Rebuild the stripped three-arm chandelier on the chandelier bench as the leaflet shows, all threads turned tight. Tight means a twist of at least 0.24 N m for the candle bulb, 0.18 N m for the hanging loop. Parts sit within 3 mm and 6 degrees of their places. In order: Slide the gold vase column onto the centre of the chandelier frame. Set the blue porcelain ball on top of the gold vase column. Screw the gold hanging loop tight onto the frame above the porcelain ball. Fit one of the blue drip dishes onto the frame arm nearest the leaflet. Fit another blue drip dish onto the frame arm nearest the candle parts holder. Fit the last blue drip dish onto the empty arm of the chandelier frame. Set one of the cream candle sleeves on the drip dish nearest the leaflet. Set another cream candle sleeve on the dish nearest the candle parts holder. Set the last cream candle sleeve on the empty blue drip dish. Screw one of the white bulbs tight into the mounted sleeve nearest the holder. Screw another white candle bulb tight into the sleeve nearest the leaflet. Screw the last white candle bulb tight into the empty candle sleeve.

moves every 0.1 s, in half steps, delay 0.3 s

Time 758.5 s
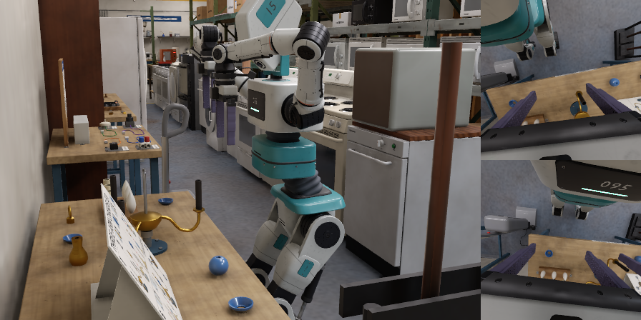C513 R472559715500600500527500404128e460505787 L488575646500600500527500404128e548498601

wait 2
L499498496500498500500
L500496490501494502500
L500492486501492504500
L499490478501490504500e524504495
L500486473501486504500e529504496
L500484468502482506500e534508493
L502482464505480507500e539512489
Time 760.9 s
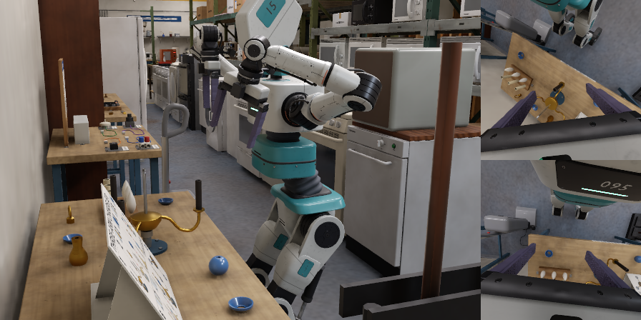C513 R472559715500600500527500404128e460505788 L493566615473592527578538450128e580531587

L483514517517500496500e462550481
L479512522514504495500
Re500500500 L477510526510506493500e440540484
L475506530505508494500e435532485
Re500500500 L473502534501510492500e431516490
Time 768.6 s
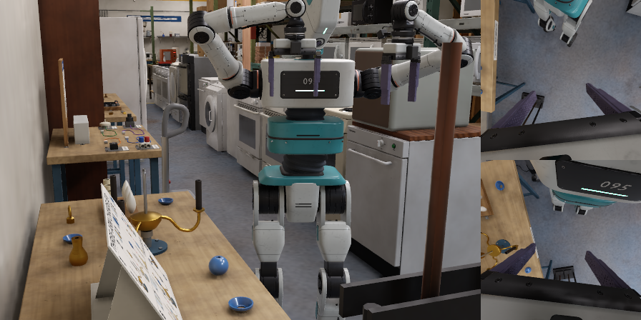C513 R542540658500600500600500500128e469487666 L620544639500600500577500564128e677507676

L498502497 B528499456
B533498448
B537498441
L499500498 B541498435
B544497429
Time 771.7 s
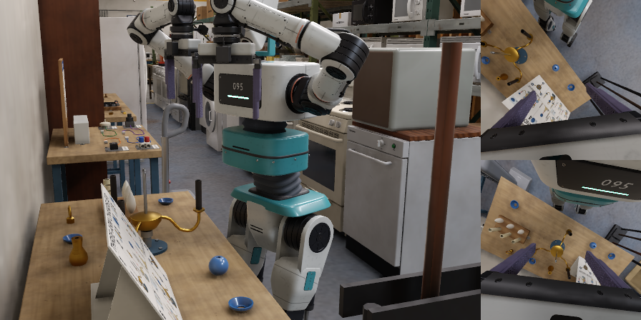C513 R457542628500600499564500423128e417488690 L493544556500600500598500480128e558507535

R422588450495504506467
R424588448495504506500
R424590448495504506500
R422590450495504506500e488542476
R423588447495504506500
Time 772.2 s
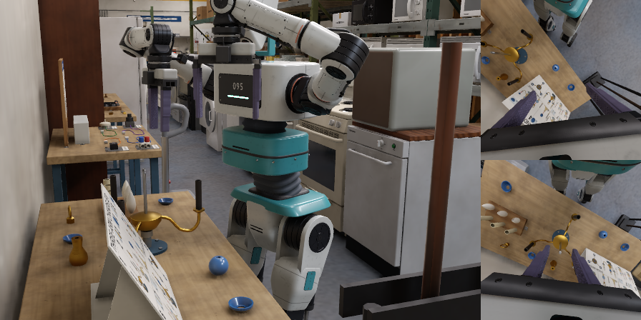C513 R438564616496600497561500420055e411499686 L492544556500600500598500480128e558507535

R423588447493504507500
R424590448493504507500
R422590450495504506500
R421588448495504506500
R423588447494504509500
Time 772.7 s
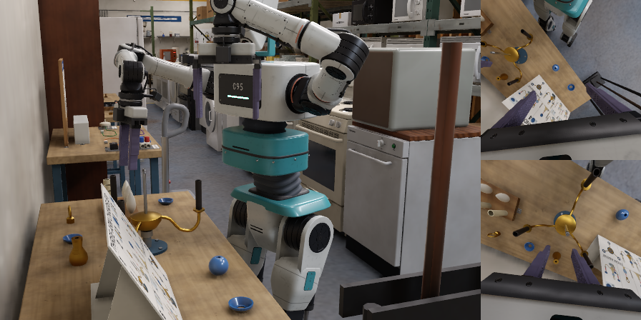C513 R417588602491599494557500418055e407513679 L493544556500600500598500480128e558507535

R424588448494504509500
R430580454495502506500
R439568460495502506500
R458546469
R474526481
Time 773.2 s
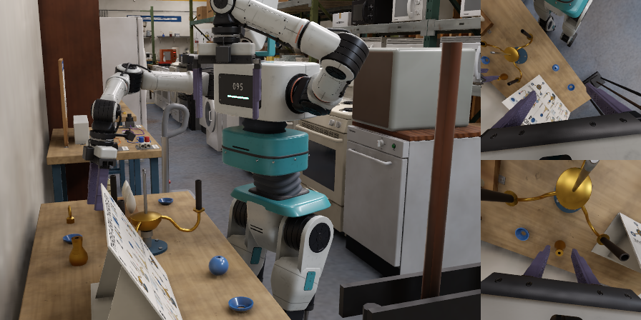C513 R396613588485599491554501416055e409529667 L492544556500600500598500480128e558507535

R487510489497502502500
hold
hold
R500500500
hold
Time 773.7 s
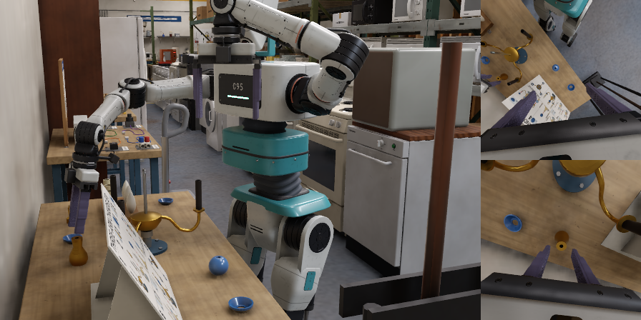C513 R386625582483598489553500415055e413538659 L492544556500600500598500480128e558507535

hold
R500524500
R500546500
R500548500
R500536500
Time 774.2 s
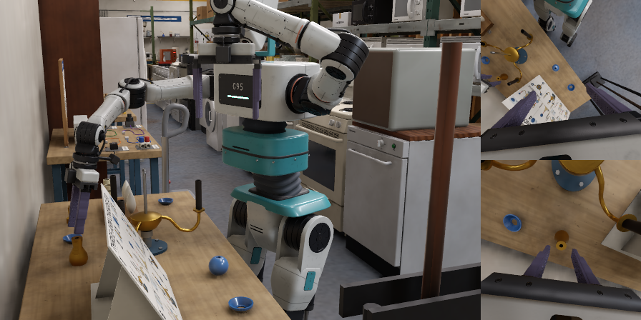C513 R386625581482598489553500415055e413538660 L492544556500600500598500480128e558507535

R500520500
hold
hold
R500500500500500500468
hold
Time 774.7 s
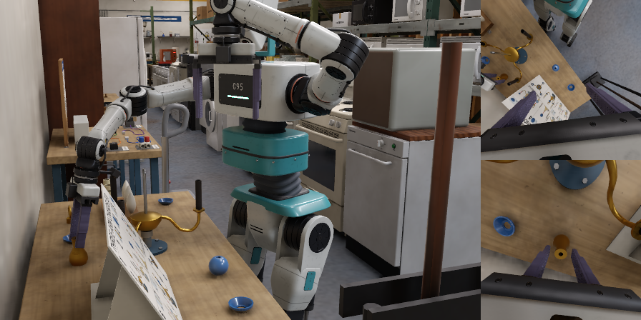C513 R386635582482598489553500415055e414544658 L492544556500600500598500480128e558507535

hold
hold
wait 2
R500496500
R500474500
R500446500
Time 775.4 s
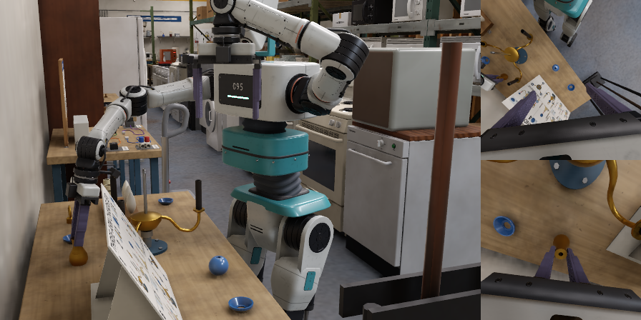C513 R386635581482598489553500415029e414544658 L492544556500600500598500480128e558507535

R505416504e486444515
R512392506e487428519
R523384515
R541388523
R556400534
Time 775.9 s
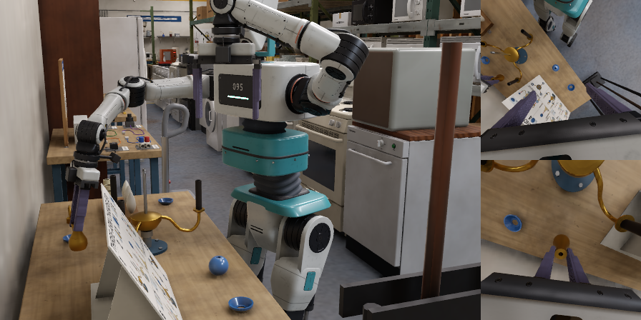C513 R387621582482598489553500415029e412537660 L492544556500600500598500480128e558507535

R568408540
R574414545
R580418546
R581422548
R581422548
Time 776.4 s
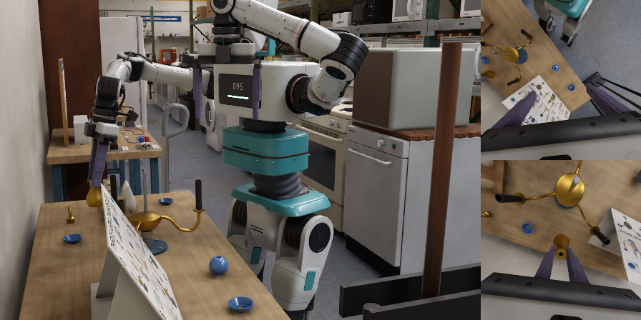C513 R401593590482598488553500415029e409518671 L492544556500600500598500480128e558507535

R576426544e512450528
R568436540e515454521
R555460532
R539484524
R521506512
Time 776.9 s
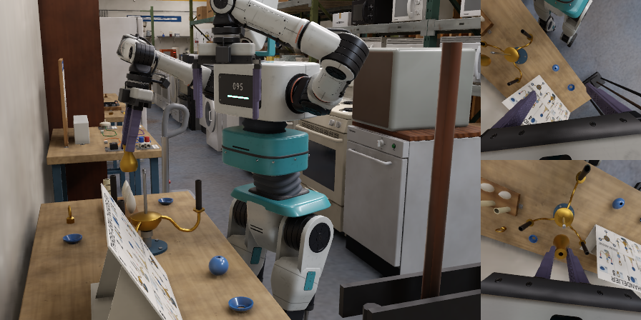C513 R422571603482598488553500415029e410504681 L492544556500600500598500480128e558507535

R511518505
R504516502
R502506499500498500500
R500500500
hold
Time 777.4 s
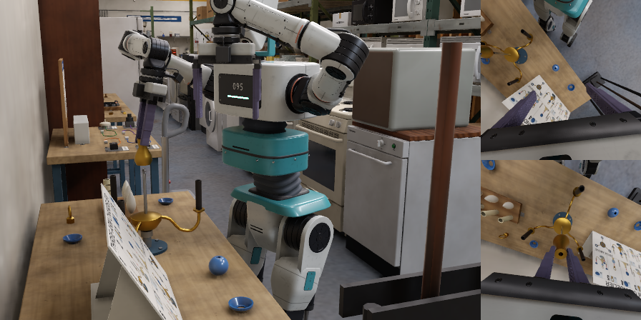C513 R429570607482598489553500415029e411500683 L492544556500600500598500480128e558507535

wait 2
R500500500
R500504500
R500508500
R500510500
R500510500
R500508500
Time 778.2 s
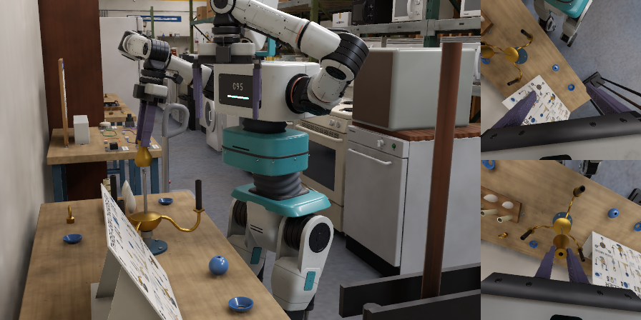C513 R429571607483598489553500416029e411501683 L492544556500600500598500480128e558507535

R500508500
R500510500
R500508500
hold
hold
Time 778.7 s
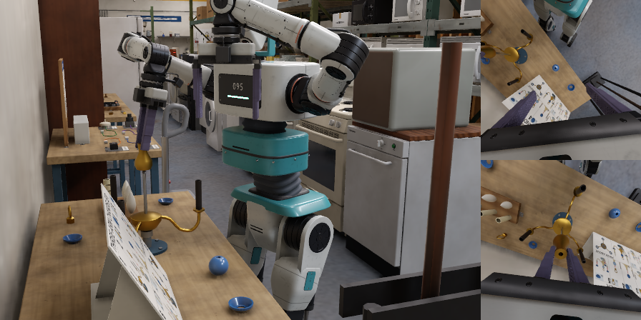C513 R429574607482598489553500415029e410502683 L492544556500600500598500480128e558507535

hold
R500514500
R500532500
R500548500
R500558500e496518488
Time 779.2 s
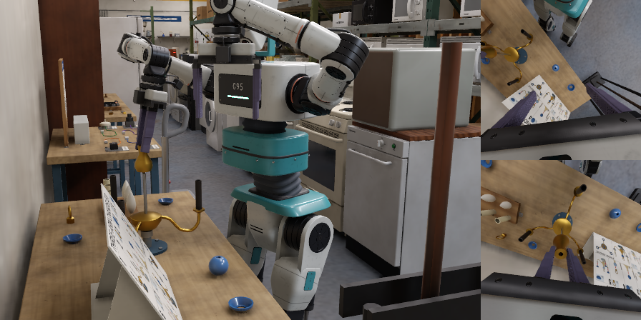C513 R429575607482598489553500416029e410503683 L492544556500600500598500480128e558507535

R501564502
R502564499
R500564500
R500562500
R500554500
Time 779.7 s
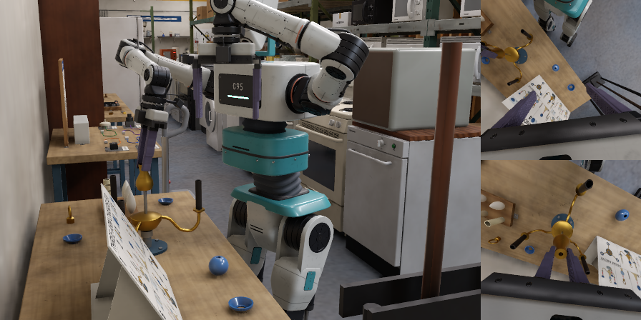C513 R429590607482598489553500415029e409508681 L492544556500600500598500480128e558507535

R502546499
R501532502
R500518500
hold
R500500500500500500521
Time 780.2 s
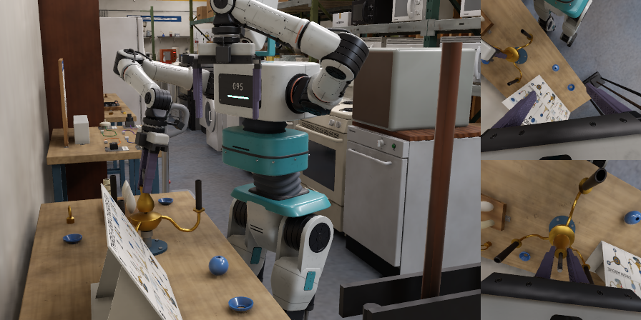C513 R429606607482598489553500416029e407516677 L492544556500600500598500480128e558507535

hold
hold
hold
hold
hold
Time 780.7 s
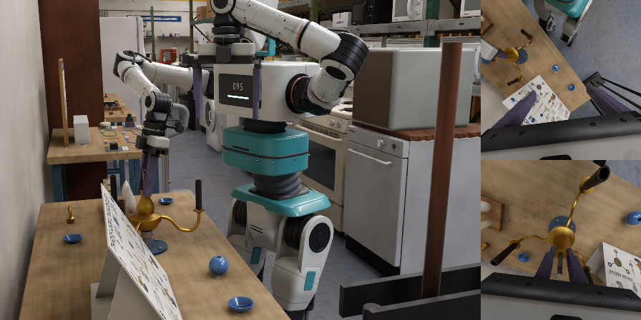C513 R430607607483598489554500416030e407517677 L492544556500600500598500480128e558507535

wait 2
R498476501 L498526504500500500460e510500500
R497446502500502500500 L495556506500500500460e513506498
R490422510502506499500 L493588510500502500460e510522493
R477412519502512499510 L489612513e504538488
R453428534502522496500 L486622515501500502468e498542487
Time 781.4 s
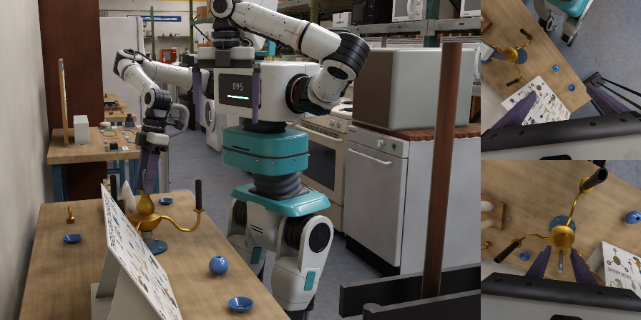C513 R429603607482598489553500415050e407516678 L492548556500600500598500480128e558507535

R433458550504532495500 L486622515501502502500
R409488569505540497500e489500571 L487624516
R405510577503544493500e490510576 L487622519
R404522576503546493500 L489622515
R405524573503546493500 L489624513
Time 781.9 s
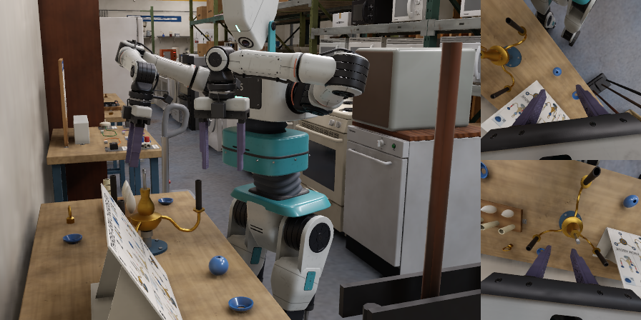C513 R417586616484598493535500406059e406509690 L489580560500600500598500479077e559516532

R405524573503546493500 L490626510
R405524573501546494500 L491622509498502501500e473544497
R405526573500544493500 L496610505
R405524570498544494500 L497594502
R405524570498546494500 L497568500501500502500
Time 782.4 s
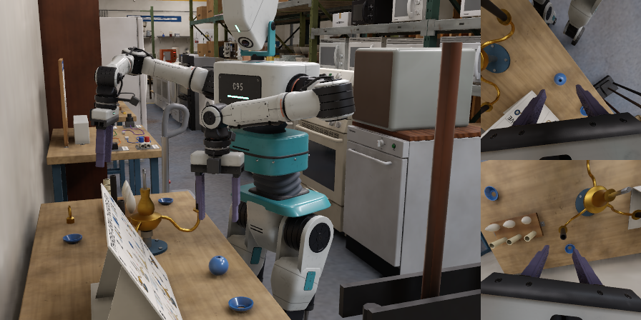C513 R391592637490600501491500400060e404515710 L486615564501600500598499479077e552530530

R405524570498546494500e502514520 L500540500
R412534565498542497500 L500518500
R422546556498536497500
R445562539499526498500
R466570524498516501500
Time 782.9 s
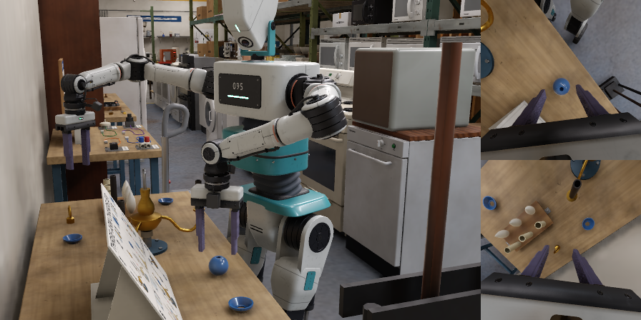C513 R364599657498600501450500413060e405521720 L486634565500600500597500478077e547539531

R484558509
R494538502
R499518498501500502500
hold
R500500500500500500500
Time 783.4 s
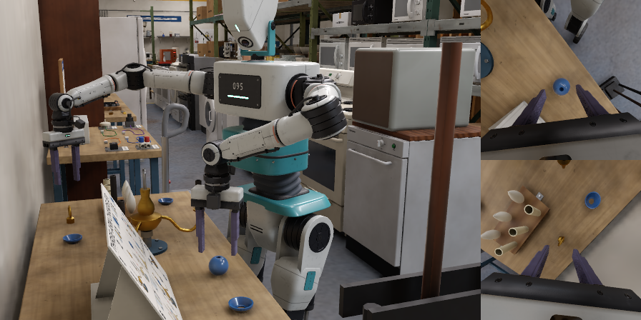C513 R353615665500600500436500424060e403528719 L485634564500600500597500478077e547540531

hold
hold
hold
L500518500
L502536499
L503548500
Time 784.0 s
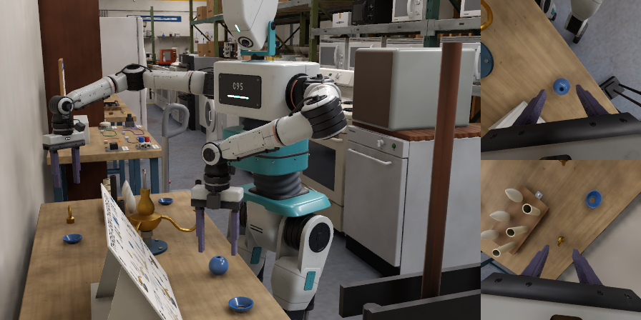C513 R353616665500600500435500424060e403529718 L485634564500600500597500478077e547540531

L500550500
L500538500
L503524500
L500512500
L500504500
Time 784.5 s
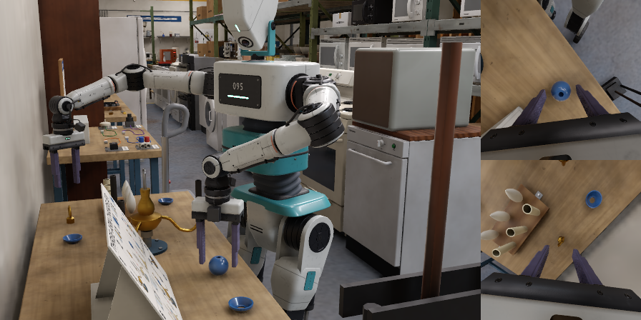C513 R353616665500600500435500424060e403529718 L486644564500600500598500478077e545545531

hold
hold
L500500500500500500468
hold
hold
hold
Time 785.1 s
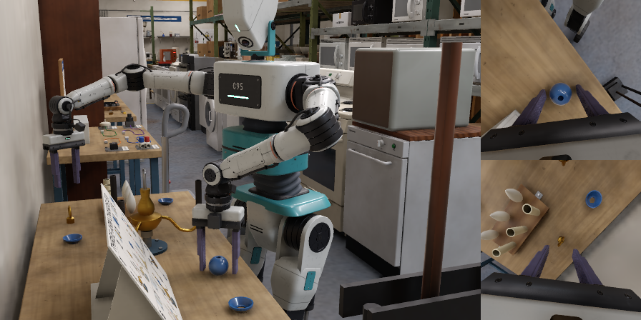C513 R353616665500600500435500424060e403529718 L486647564500600500597500478077e545546532

hold
hold
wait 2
L500486500
L498460501
L487432509e495462496
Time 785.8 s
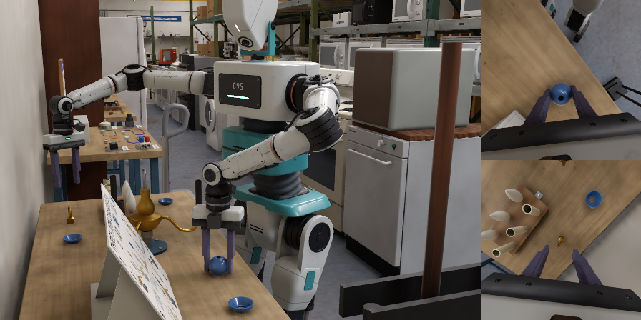C513 R353616665500600500435500424060e403529718 L486647564500600500597500478051e545546532

L472410522
R500500500 L454404535
L438410547
L429418555
L426420558
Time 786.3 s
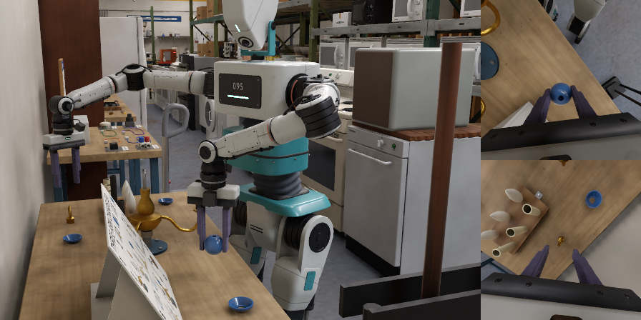C513 R353616665500600500435500424060e403529718 L481631568500600500598500478051e543539531

L426420558
L425418556
L425420556e426458545
L427420557e429454553
L427420557
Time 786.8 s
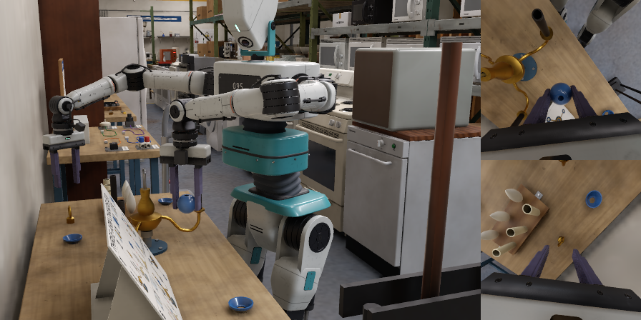C513 R353616665500600500435500424060e403529718 L462607583500600500597500478051e523530537

L427420557
L429424553
L436434548
L447460540
L462494529
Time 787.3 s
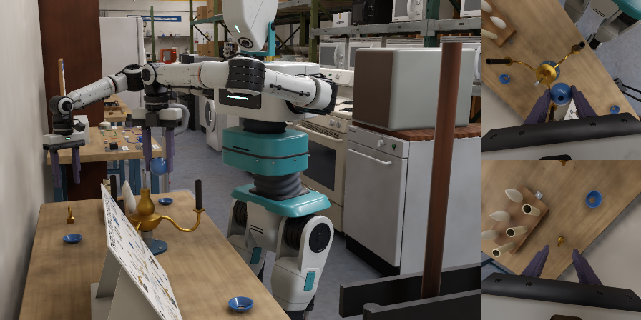C513 R353616665500600500435500424060e403530718 L441585599501600500597499478051e503518553

L476516517
L487528506
L497524502
hold
hold
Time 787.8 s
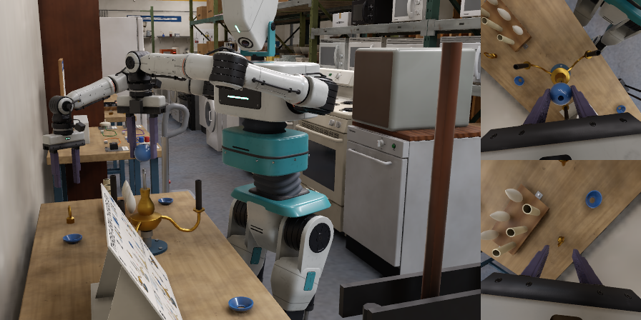C513 R353616665500600500435500424060e403530718 L430580607500600500597500478051e493516566

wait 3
L500502500
L500506500
L500510500
L500510500
L500510500
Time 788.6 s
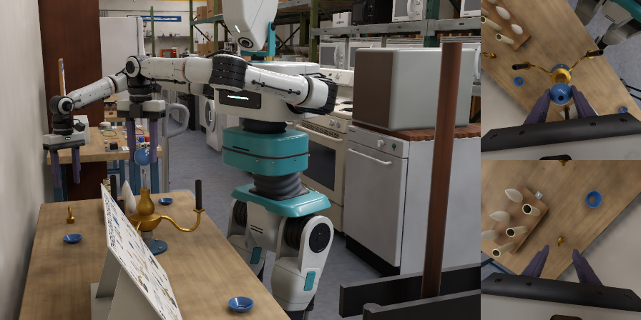C513 R353616665500600500435500424060e403530718 L430583608500600500597500478051e493517566

L500508500
L500508500
L500510500
L500508500
hold
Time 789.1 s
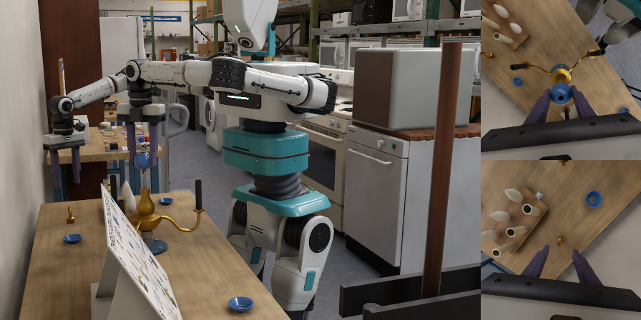C513 R353616665500600500435500424060e403530718 L430585607500600500597500478051e492519565

hold
L500518500
L500540500
L500552500
L500552500
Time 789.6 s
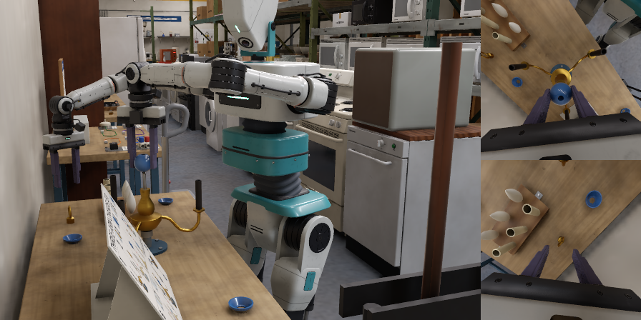C513 R353616665500600500435500424060e403530718 L430587607500600500597500478051e492519565

L500540500
L500524500
L500510500
L500504500500500500522
L500500500
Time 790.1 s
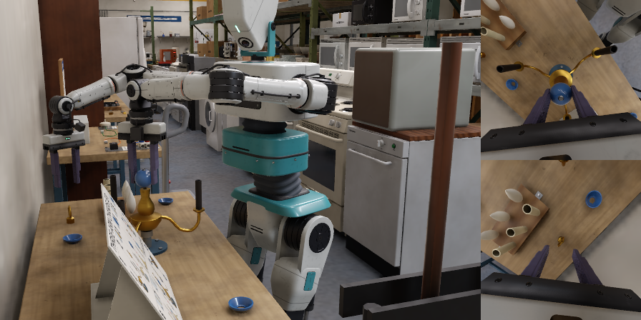C513 R353616665500600500435500424060e403530718 L430599607500600500597500478051e492526565

hold
hold
hold
hold
hold
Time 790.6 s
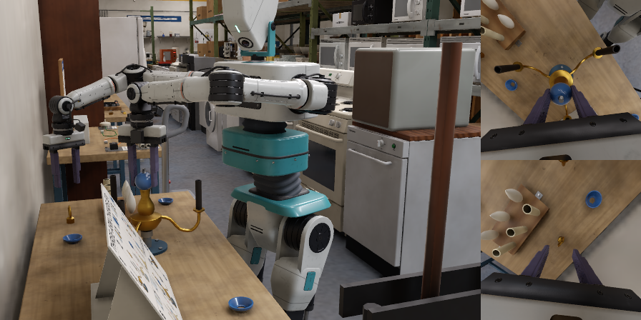C513 R353616665500600500435500424060e403530718 L430601608500600500597500478061e491526565

hold
R500518500 L500474500
R502538499 L502444499
R500554500e497516490 L505426494
R499560498e497520485 L511424485500500500509
R500550500e498516487 L527450466500498500500
R500530500 L545488443
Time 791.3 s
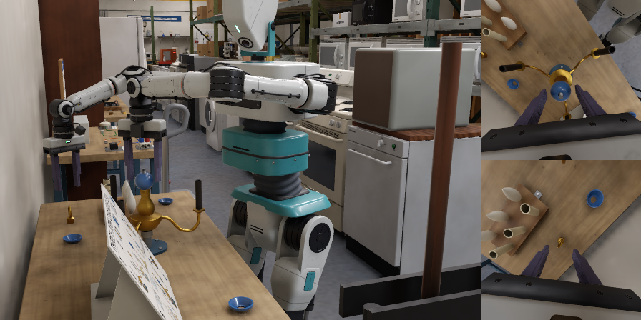C513 R354620665500600500435500424060e403531717 L430595607500600500598500478073e492523564

R502510499 L560516423500496500500
L571532410
R500500500 L575540405500496497500e582516429
L575540405500496497500e588516437
L576540407499496498500e593520444
